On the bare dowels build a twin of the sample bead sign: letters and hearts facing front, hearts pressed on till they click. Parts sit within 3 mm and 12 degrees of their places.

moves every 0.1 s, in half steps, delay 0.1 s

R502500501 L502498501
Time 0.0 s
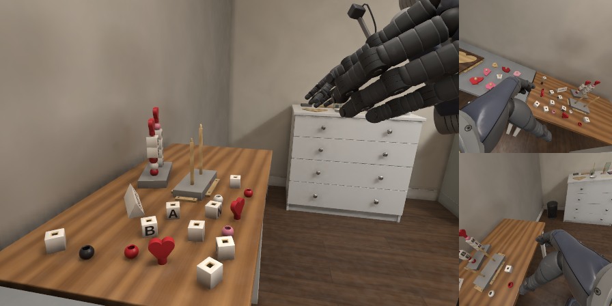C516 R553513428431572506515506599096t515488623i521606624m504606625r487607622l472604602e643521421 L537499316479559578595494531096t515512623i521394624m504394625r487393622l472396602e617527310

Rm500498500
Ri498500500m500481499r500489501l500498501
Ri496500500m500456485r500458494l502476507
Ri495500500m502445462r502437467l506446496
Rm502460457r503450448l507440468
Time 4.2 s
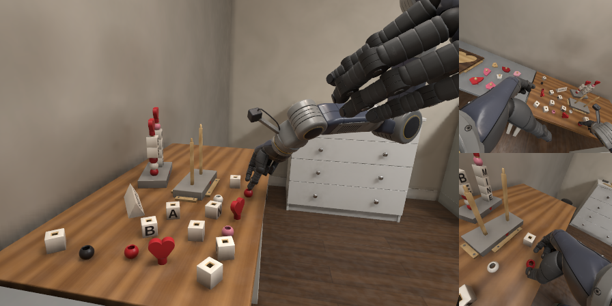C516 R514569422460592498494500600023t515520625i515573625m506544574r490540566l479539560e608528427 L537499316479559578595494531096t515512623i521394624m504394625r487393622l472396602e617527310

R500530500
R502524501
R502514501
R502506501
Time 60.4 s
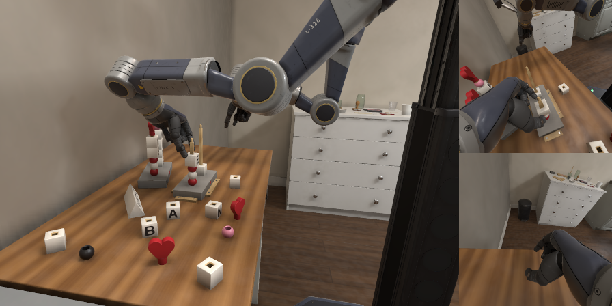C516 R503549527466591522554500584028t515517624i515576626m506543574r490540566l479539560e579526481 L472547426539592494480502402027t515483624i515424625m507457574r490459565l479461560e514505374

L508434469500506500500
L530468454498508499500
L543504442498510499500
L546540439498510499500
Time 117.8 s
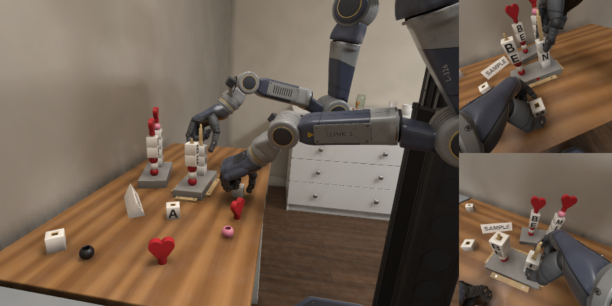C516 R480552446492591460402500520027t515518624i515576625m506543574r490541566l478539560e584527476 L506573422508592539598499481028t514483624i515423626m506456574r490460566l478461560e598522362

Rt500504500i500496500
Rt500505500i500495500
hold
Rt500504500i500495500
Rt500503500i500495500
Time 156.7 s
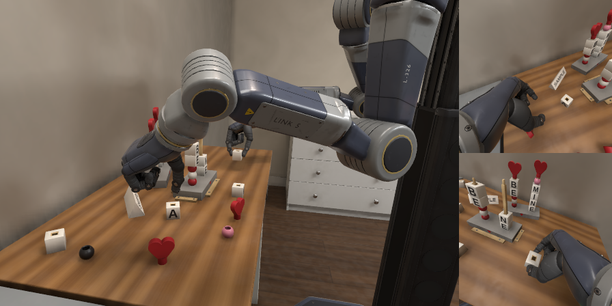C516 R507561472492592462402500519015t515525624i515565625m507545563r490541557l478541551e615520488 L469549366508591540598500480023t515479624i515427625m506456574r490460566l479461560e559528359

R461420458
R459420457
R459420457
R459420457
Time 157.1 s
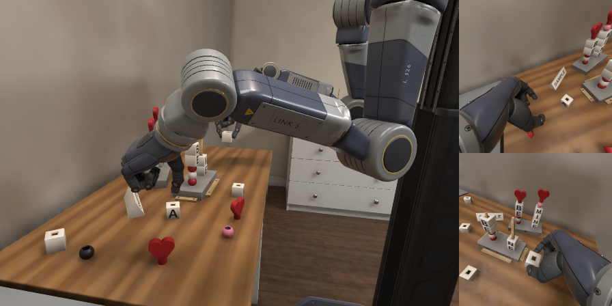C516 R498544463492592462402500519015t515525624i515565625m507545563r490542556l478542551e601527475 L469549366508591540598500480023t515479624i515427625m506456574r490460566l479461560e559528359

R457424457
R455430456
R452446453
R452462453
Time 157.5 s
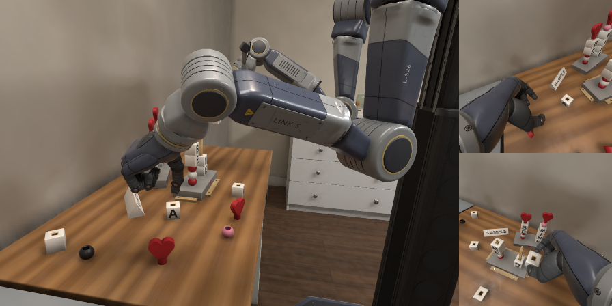C516 R487528454492592462402500519015t515525624i515565625m507545563r490542556l478542551e580526452 L469549366508591540598500480023t515479624i515427625m507456574r490460566l479461560e559528359

R464480462
R477492476
R487498488
R495500496
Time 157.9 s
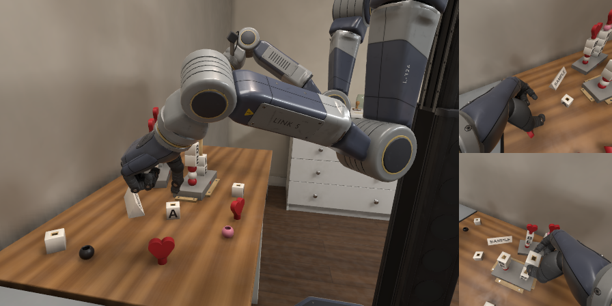C516 R480524446493592462402500519015t515525624i515565625m507545563r490542556l478542551e570522444 L469549366508591540598500480023t515479624i515427625m506456574r490460566l479461560e559528359

hold
hold
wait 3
R503498503
hold
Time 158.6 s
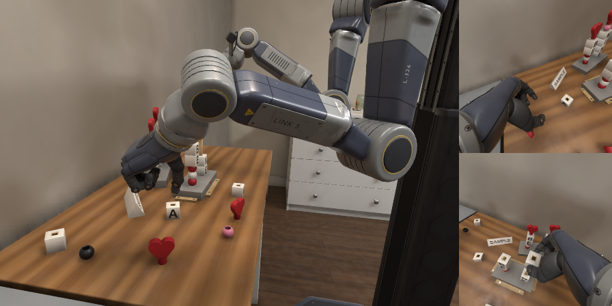C516 R479525446492592462402500519015t515525624i515565625m507545563r490542556l478542551e570522443 L469549366508591540598500480023t515479624i515427625m507456574r490460566l479461560e559528359

R503500503
hold
hold
R502502501
R502508501498500499500
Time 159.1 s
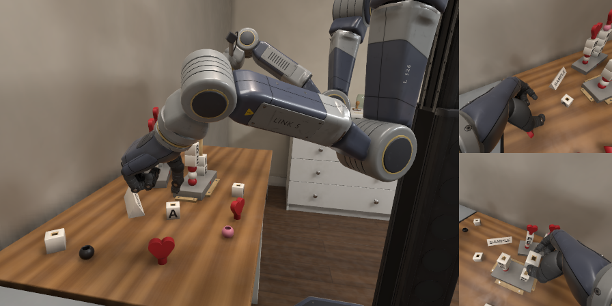C516 R479525446492592462402500519015t515525624i515565625m507545563r490542556l478542551e570522443 L469549366508591540598500480023t515479624i515427625m506456574r490460566l479461560e559528359

R502516501
R503520503498498499500
R503522503498498499500
R501524503498500499500
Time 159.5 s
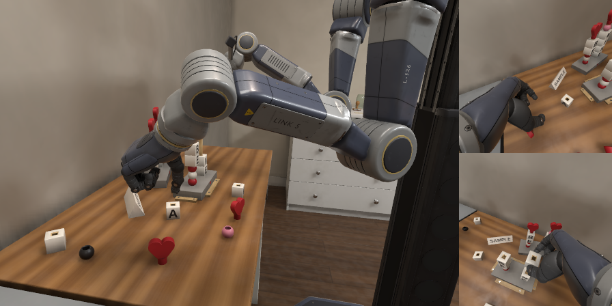C516 R479528446493592461402501518015t515525624i515565625m507545563r490542556l478542551e572523445 L469549366508591540598500480023t515479624i515427625m507456574r490460566l479461560e559528359

R502530501
R502536501
R502548501
R503560499
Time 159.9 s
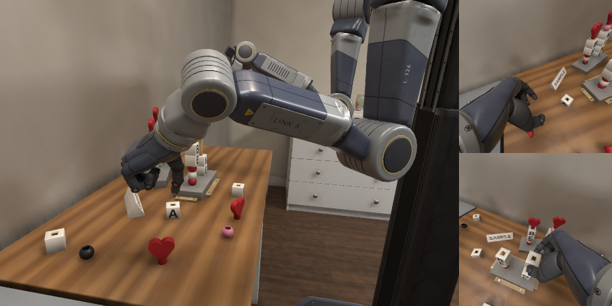C516 R479535447494592460402501518015t515525624i515565625m507545563r490542556l478542551e575524447 L469549366508591540598500480023t515479624i515427625m506456574r490460566l479461560e559528359

R504564502
R504562502e526506517
R502546501
R502528501t500511497i502490497r500501500
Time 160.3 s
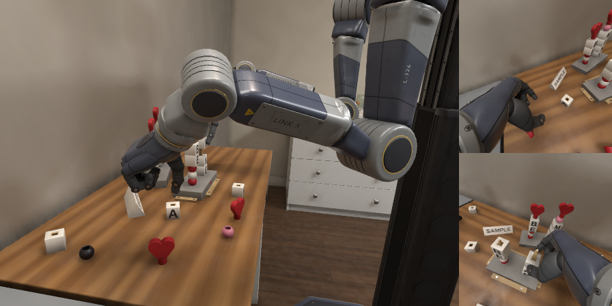C516 R479548447494592460402501518015t515525624i515565625m507545563r490542556l478542551e581526452 L469549366508591540598500480023t515479624i515427625m506456574r490460566l479461560e559528359

R504514502t500504499i501497499
Rt500499500i500501500r500499500
Rt500498500i499502500r500499500
Rt501497500i500503500
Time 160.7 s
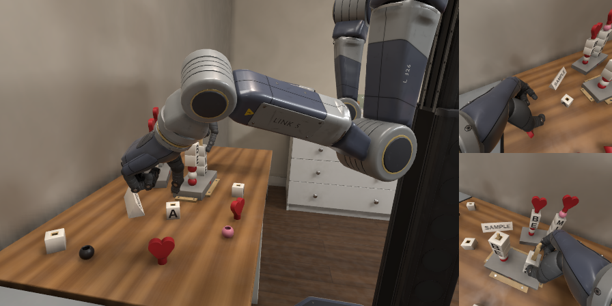C516 R479552446494592460402501518016t515524624i515566625m507545563r490542556l478542551e583527454 L469549366508591540598500480023t515479624i515427625m506456574r490460566l479461560e559527359

Rt500496500i500504500
Rt500493500i500508500m500499505r500499502l500498504
Rt500496500m500498507r500499506l501497504
Rm499499508r500499505l500499504
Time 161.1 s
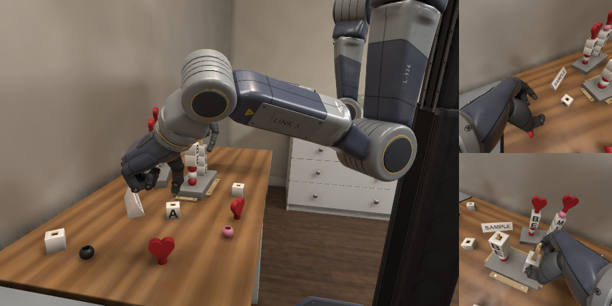C516 R479552446494592460402501518023t515520624i515572625m507544564r490541557l478541551e583527454 L469549366508591540598500480023t515479624i515427625m506456574r490460566l479461560e559527359

Rm499500506l500500502
Rr500500502l500500502
Rm500500502r500500502
Rr500500502l500500502
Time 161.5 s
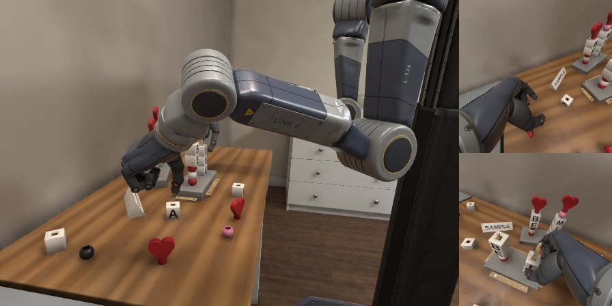C516 R479552446494592460402501518027t515518624i515576625m506543573r490540562l478540556e583527454 L469549366508591540598500480023t515479624i515427625m506456574r490460566l479461560e559527359

Rm500500501r500500502
Rr500500502l501500502
R501498503r500500502
R504490512
R508480523l500499501
R522470526
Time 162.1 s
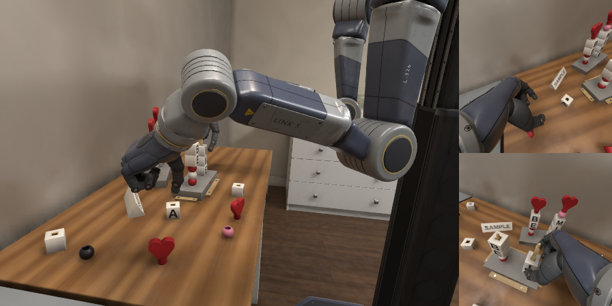C516 R479552448494592460402501518027t515518624i515576625m506543574r490540565l479540559e583527454 L469549366508591540598500480023t515479624i515427625m506456574r490460566l479461560e559527359

R538466522
R559474503
R578488478
R582504458
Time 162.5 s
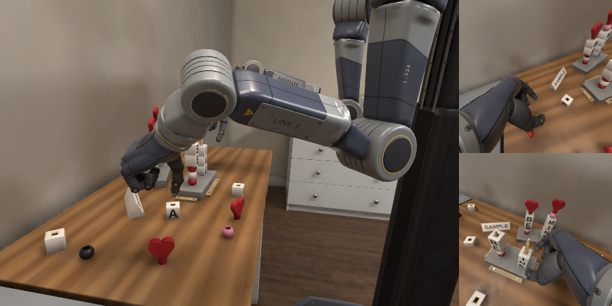C516 R487545451493592461402501518027t515518624i515576625m506543574r490540566l478539559e589528460 L469549366508591540598500480023t515479624i515427625m506456574r490460566l479461560e559527359

R572516445
R555534434500500500500
R536550426500502500500
R525558424
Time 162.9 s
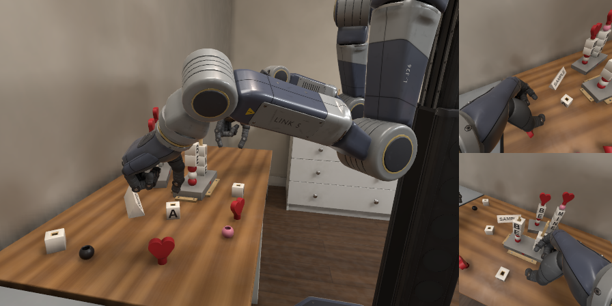C516 R502549439493592461402501518027t515518624i515576625m506543574r490540566l478539559e602525483 L469549366508591540598500480023t515479624i515427625m507456574r490460566l479461560e559527359

R520556430
R514540450499500502500
R508524469
R506512485
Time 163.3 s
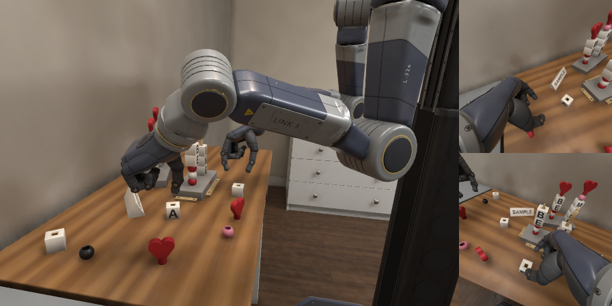C516 R506561425492592461402500519027t515518624i515576625m506543574r490540566l478539559e600525485 L469549366508591540598500480023t515479624i515427625m506456574r490460566l479461560e559527359

R504504495
hold
hold
R502504501
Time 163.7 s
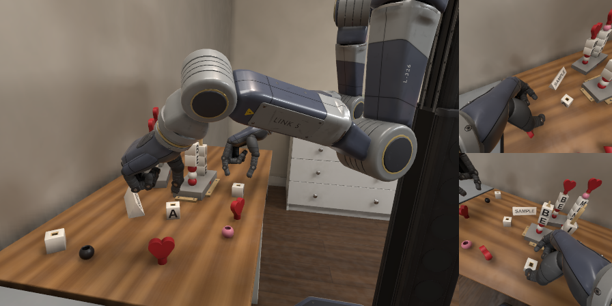C516 R507562423492592461402500519027t515518624i515576625m506543574r490540566l478539559e600525484 L469549366508591540598500480023t515479624i515427625m507456574r490460566l479461560e559527359

R502512501
R502524501
R504532502
R504534502
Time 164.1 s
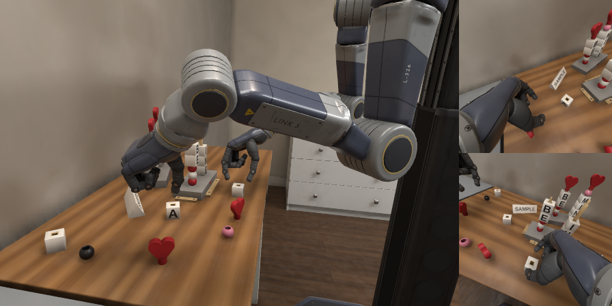C516 R507566423492592461402500519027t515518624i515576625m506543574r490540566l478539559e600525485 L469549366508591540598500480023t515479624i515427625m507456574r490460566l479461560e559527359

R502534501
R502526501
R502516501
hold
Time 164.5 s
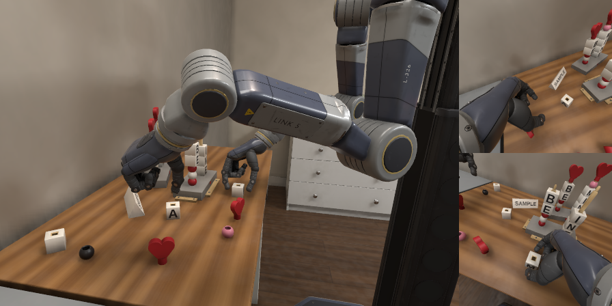C516 R507572423492592461402500519027t515518624i515576625m506543574r490540566l478539559e601525485 L469549366508591540598500480023t515479624i515427625m506456574r490460566l479461560e559527359

hold
hold
Rt500505500i500495500
hold
Ri500495500
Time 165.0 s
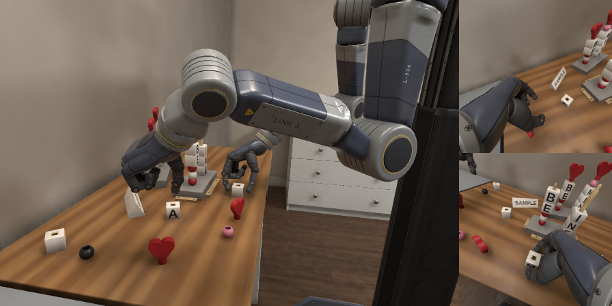C516 R507573423492592461402500519024t515520624i515574625m506543574r490540566l478539559e601525485 L469549366508591540598500480023t515479624i515427625m506456574r490460566l479461560e559527359

Rt500503500i500495500
Rt500503500i500495500
Rt500503500i500495500
Rt500504500i500495500
